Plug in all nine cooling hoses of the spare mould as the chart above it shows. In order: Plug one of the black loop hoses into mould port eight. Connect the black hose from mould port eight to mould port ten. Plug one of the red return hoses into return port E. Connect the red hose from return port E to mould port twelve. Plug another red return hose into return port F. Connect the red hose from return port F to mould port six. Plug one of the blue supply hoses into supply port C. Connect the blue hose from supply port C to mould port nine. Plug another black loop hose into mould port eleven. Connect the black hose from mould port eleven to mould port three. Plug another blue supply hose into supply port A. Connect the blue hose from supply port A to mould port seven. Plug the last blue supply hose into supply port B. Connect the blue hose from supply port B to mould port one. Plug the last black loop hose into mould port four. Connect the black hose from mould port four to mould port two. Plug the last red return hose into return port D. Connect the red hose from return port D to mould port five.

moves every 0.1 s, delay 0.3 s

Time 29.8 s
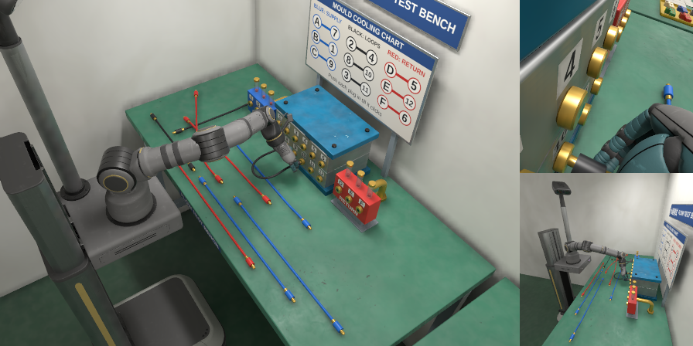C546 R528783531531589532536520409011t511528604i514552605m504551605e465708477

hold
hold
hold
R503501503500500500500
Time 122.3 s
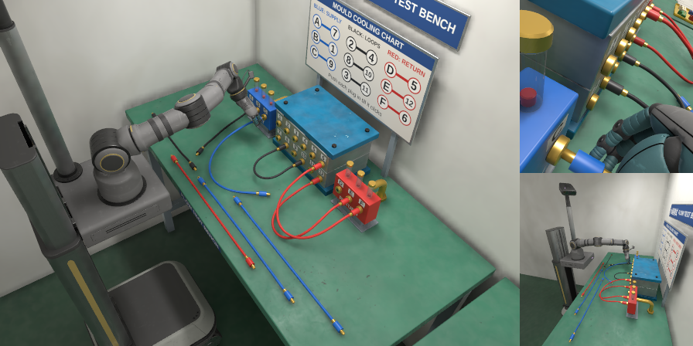C546 R495774582521592532545520413011t514527604i520552605m506551604e449711515

Rt503517494i498488496
R502499500t504523491i498486495m500491496
R503500502t504524490i498485495m500490496
R505500503500501500500t504525489i498484494
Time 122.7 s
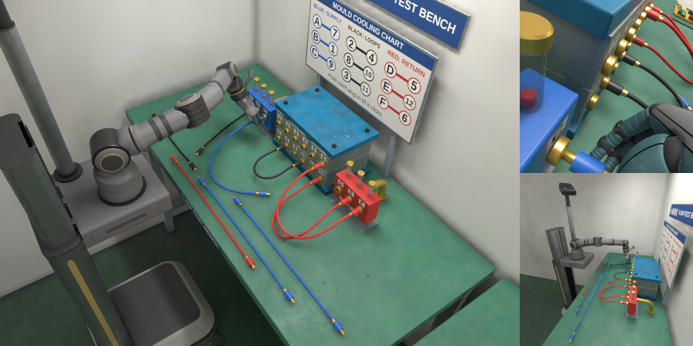C546 R495774582521592532545520413011t513528604i520552605m505550604e449711515

R506500504
R507500505500501500500
R507501505500501500500
R508501506
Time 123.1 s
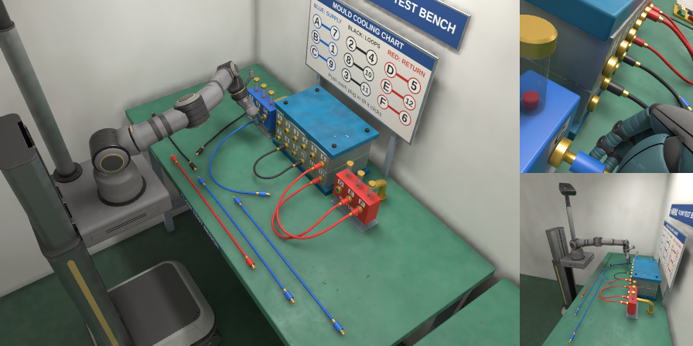C546 R496774582521592532544520413010t513528604i520552606m505550605e448711516

R509500507501501500500m500489495
R509500507501501499500t504524489i497485494m500488494
R508501507
R507501506
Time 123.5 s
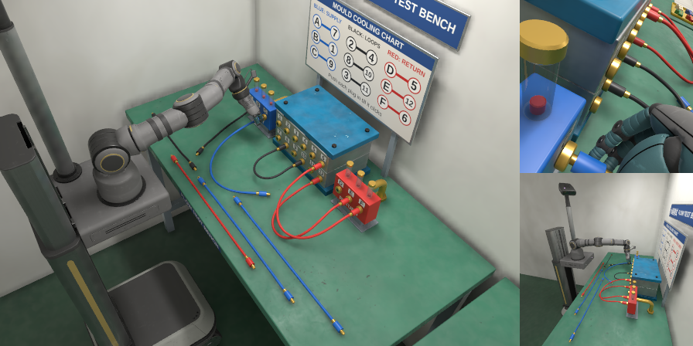C546 R497774583521593531543520412010t512529604i520552606m504551605e447712518

R507501506
R507501505501500500500
hold
hold
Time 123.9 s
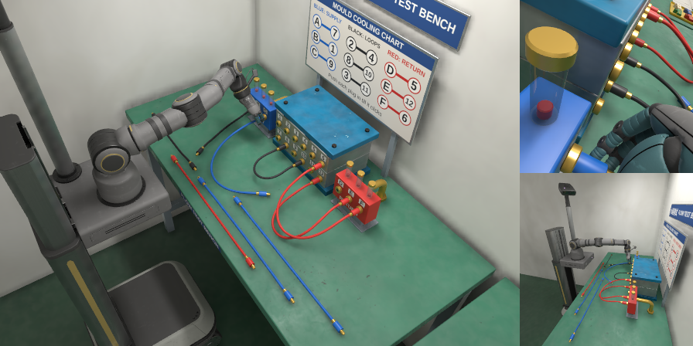C546 R498774584522593531542520411010t510529603i519552606m503552605e446713520

hold
R503500502
R500500498500500500500
R499499497
R498499497t504518493i499488496m501491496
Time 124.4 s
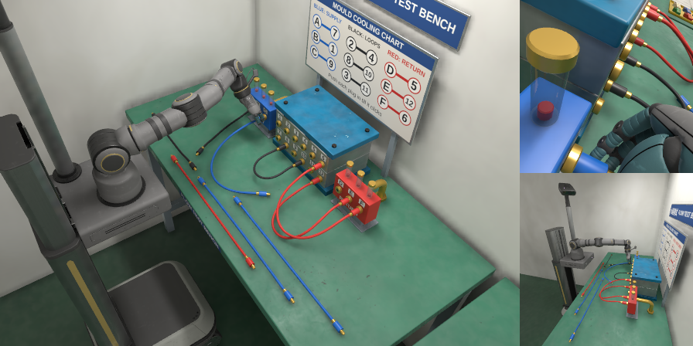C546 R498774584521593531541520411010t510529603i519552606m503552605e446714521

Rt500507498i499496499m500497499
Rt499500500i499501500m499501500
Rt499500500i499502500m499502500
Rt499499499i500502500m499502500
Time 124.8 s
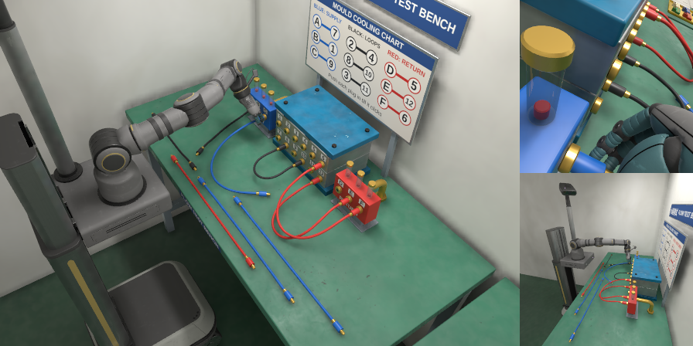C546 R497774583521593531541520411010t512529604i520552606m504551605e447712519

Rt499499499i500503500m500503500
R500500499t499495500i500505500m500506500
Rt501493500m501505500
Rt501494501
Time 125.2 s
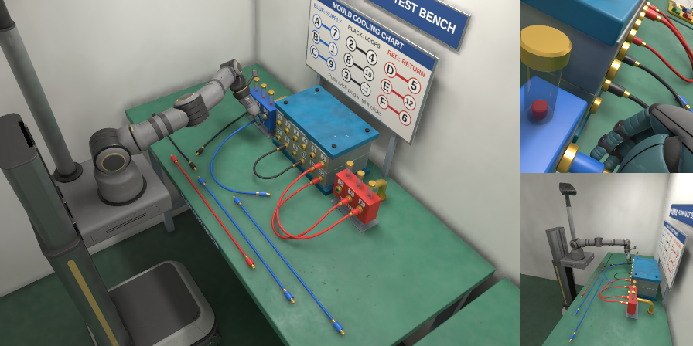C546 R497773583521593531541520411015t511526604i519554606m504553605e447712518

Rm501501500
R500497499t501499500
R498487496t501500500m501500500
R497475492
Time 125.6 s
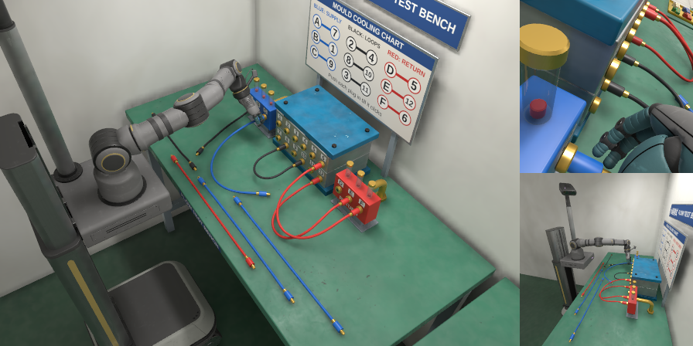C546 R497774583521593531541520411026t511521604i520559606m504559605e447712518

R494467489e504483485
R494468486
R494482478499503499500
R497497467498505497500
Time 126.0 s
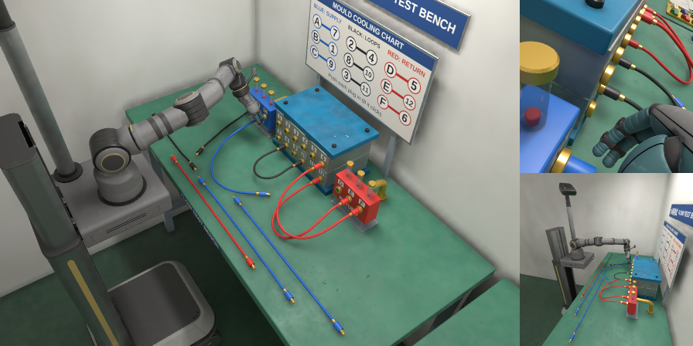C546 R496770582521593531541520411027t512519604i520559606m505559605e448710517

R498506454497509496500
R498507445495511495500
R498505440494513494500
R498502439493513494500
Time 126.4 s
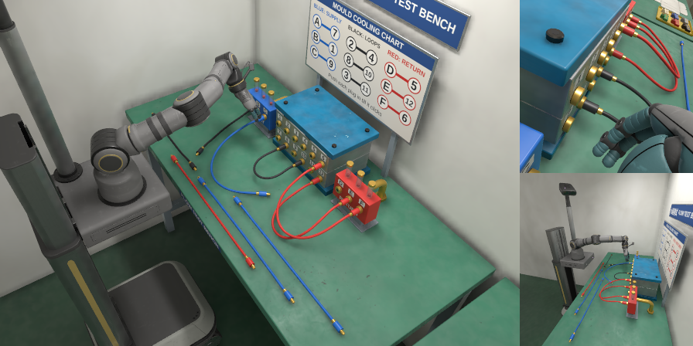C546 R494762575524593530539519410027t512519604i520559606m505559605e450704509

R498500438493513494500e500488465
R498499438493513495500
R499499438493514495500
R499501440492514495500
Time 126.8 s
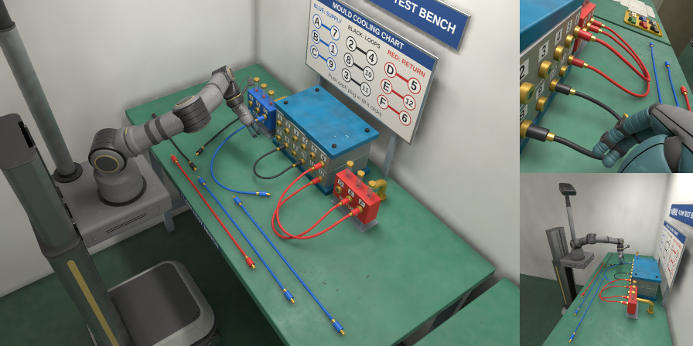C546 R494764554534592520526511404027t512519604i520559606m505559605e451699496

R499512444492514495500
R499524449492513495500e498498490
R499539458492512496500e504508500
R499547467493510497500e509519506
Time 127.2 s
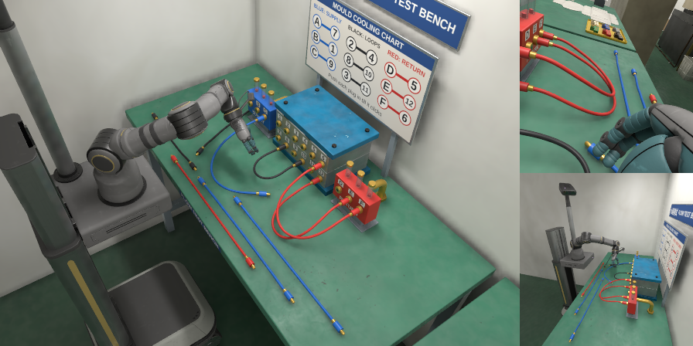C546 R493764531543590506511501401027t512519604i520559606m505559605e450694484

R499546476494508498500e511525507
R500538482496506498500e510525505
R500523490498504499500e506516503
R500511495
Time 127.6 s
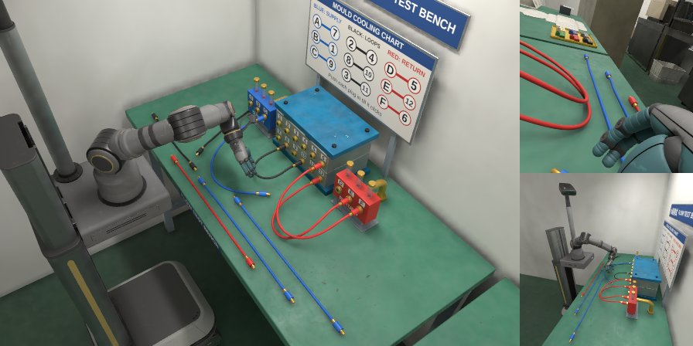C546 R493776515547588490495492400027t512519604i520559606m505559605e451696482

hold
hold
hold
hold
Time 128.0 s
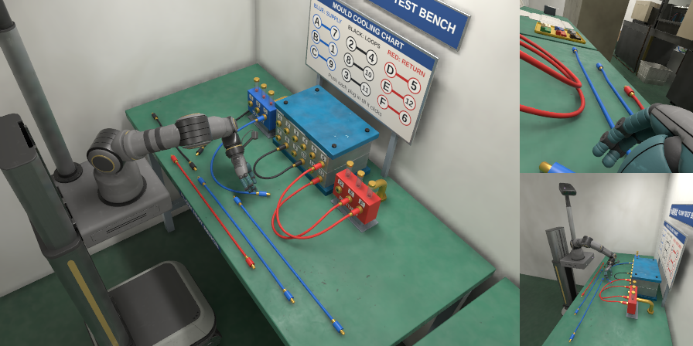C546 R493786510548586485489488401027t512519604i520559606m505559605e453703483

hold
R506509499
R511518498499500501500
R514522497
R512519497
R507512497
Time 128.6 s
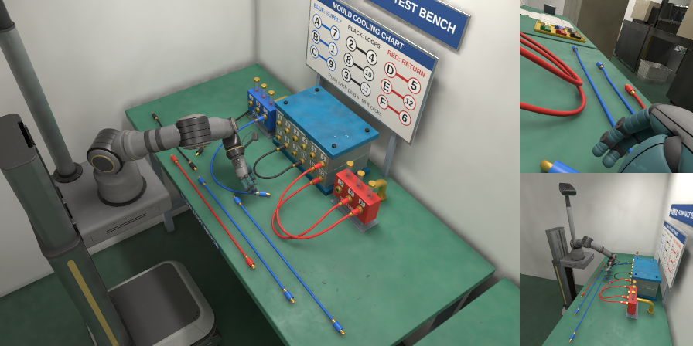C546 R494788509548587484489488401027t512519604i520559606m505559605e453704484

hold
hold
Rt499501500i500495499m500497500
Rt499507500i500493499m500492500
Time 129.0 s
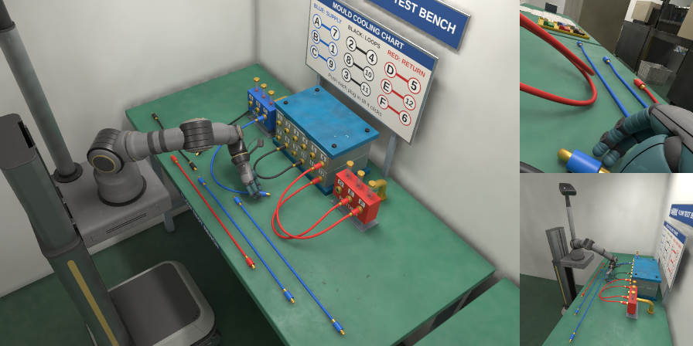C546 R497794509547587484489487401026t513520604i520559606m505559605e455709486

Rt499510500m500495500
Ri500496500m500495500
Rt499500500m500495500
Rt500502499i500497499m500497499
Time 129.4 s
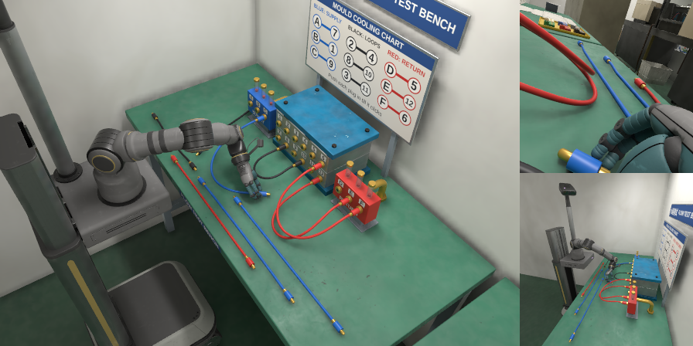C546 R497794509547587484490488401022t514521604i520555605m505556605e455708485

Rt500510496i499493497m499495497
Rt501516494i499491497m499493497
hold
Rt501515495i499491497m500493498
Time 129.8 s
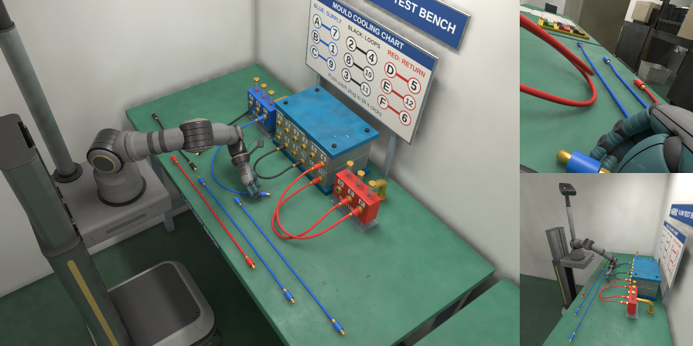C546 R497794508547587484489487401013t513526604i520553605m506551605e455709485

Ri498490497
hold
hold
R500491500
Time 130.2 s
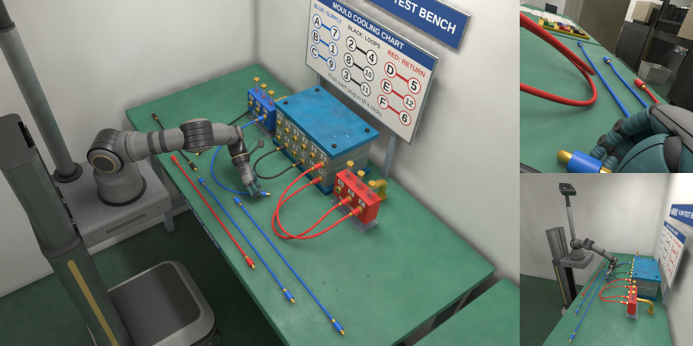C546 R497794508547587484489487401011t513528604i520552605m505550604e455709485

R500480501501498500500
R502467503502496500500t502513495i499492497m499495498
R503461507504493500500t502510497i499493498m499497499
R507457514507489500500e488470485
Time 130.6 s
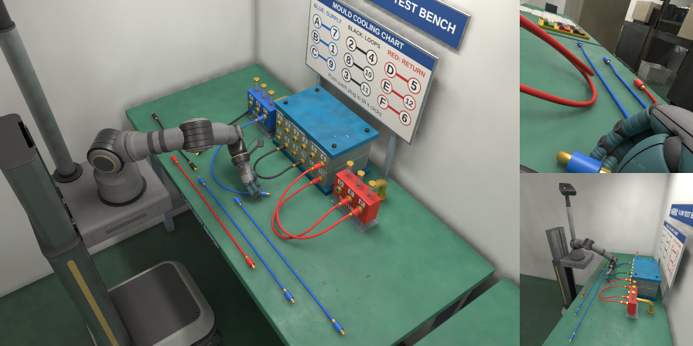C546 R497793508547587484489487401011t513528604i519552605m506550604e455708485

R511455521509486501500e486471484
R515459527510483502500e487476486
R518467530511482502500e490483489
R521484533511481502500t501512496m500496498e497496493
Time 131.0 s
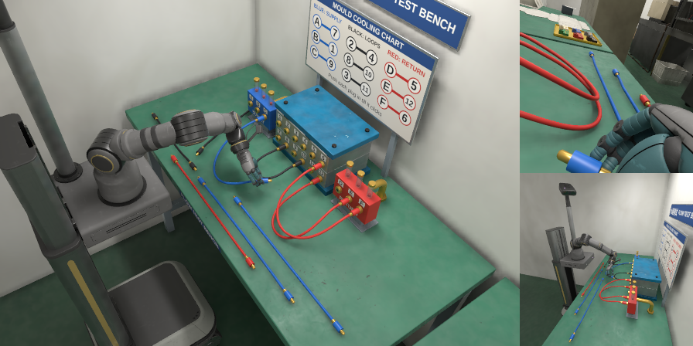C546 R499779512548587494500494400011t514527604i519552605m505550605e451698481

R524500535511481503500
R525515534510483503500t501513496i499492497m500495498
R524523530509486503500t502515495i499491497
R521526524507489502500t502516494i499490496m500494497
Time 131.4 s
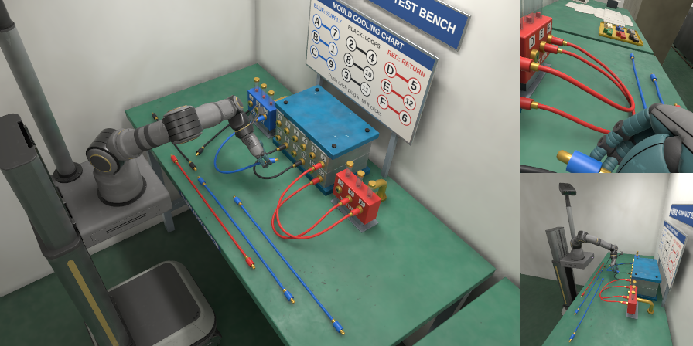C546 R504769522545588514519505402011t514527604i519552605m505550605e448692477

R518526519505492502500t502517494m500493497
R514522514503495502500i498489496
R510518511502496501500
R506510506
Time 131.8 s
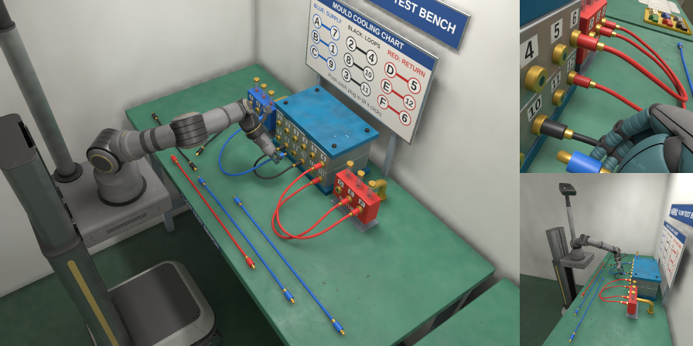C546 R514777535537587532538517409011t513528604i520552605m505550605e451699479

Rt502511497i499492498m500496499
hold
hold
hold
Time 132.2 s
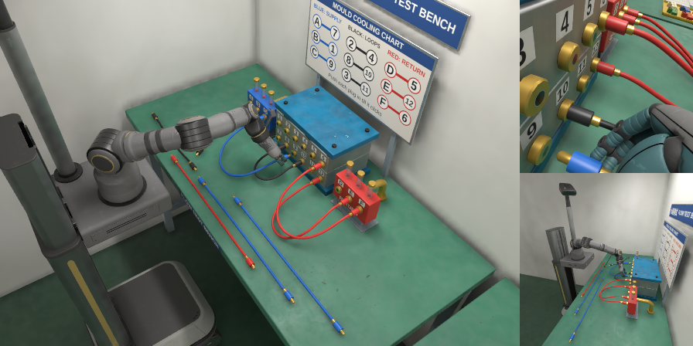C546 R517782539534587535541520411011t513528604i519552605m505550605e453704482

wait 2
R503501500500498501500
R506501501500496501500
R507501502500496501500
R506500503
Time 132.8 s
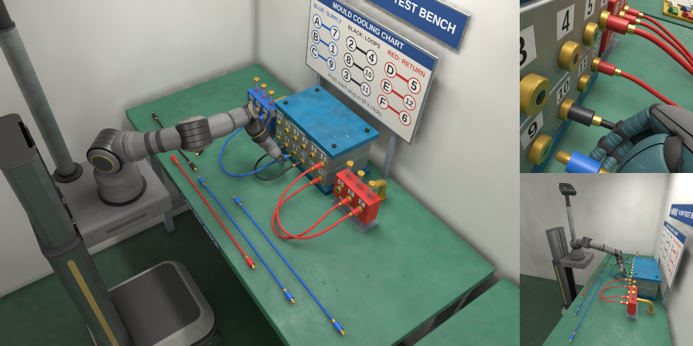C546 R517782539535587536541520411011t513527604i520552605m506550605e454704482

R505499504
R505499504500501500500
R504499503
hold
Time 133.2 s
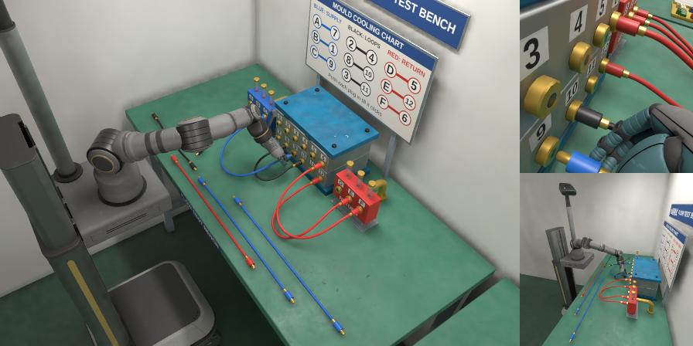C546 R519783539532587537545520413011t514527604i520552605m506550605e454705483

Rt502513495
Rt503515495i499491497m499495498
Rt503517494i499490496m499494497
Rt503520492i498488495m499492496
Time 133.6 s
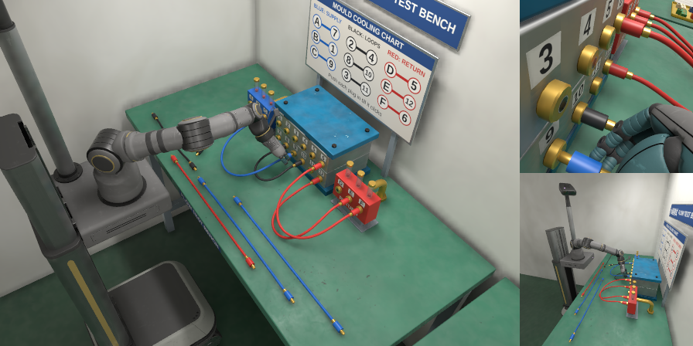C546 R520783540532587537544520412011t513527604i520552605m506550605e454706484

R503500502t504524490i498486495m500490495
R504500503500501500500t504524489
R506500505t503525489i498487495m499488494
R507500506500501500500
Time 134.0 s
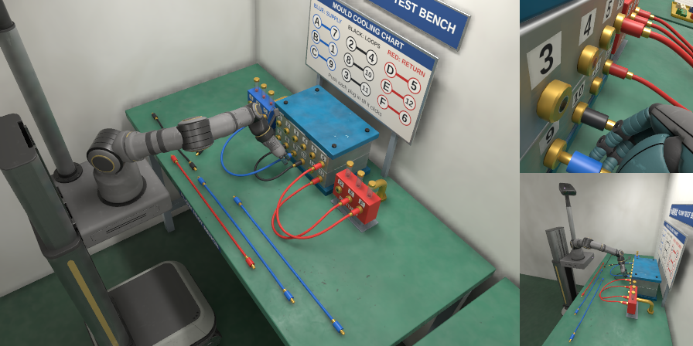C546 R520783540532587537544520412010t513527604i520551605m505550605e454706484

R507501506500501500500
R507501507
R508501508500501500500
R509501509
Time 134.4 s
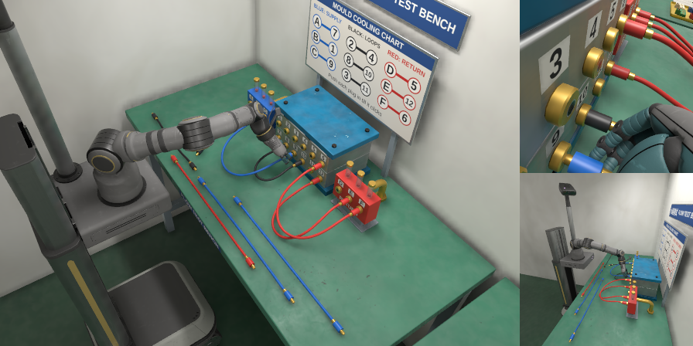C546 R522783541533587536543520412010t511528604i520551605m504550605e454707486

R509501509501501499500
R509501509
hold
hold
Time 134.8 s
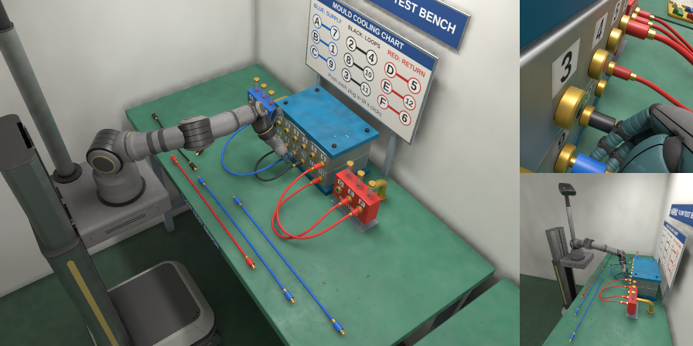C546 R522783542533588535541520411009t509529603i519551605m503550605e455708488

hold
R502501502500500500500
R499500498
R498500497
hold
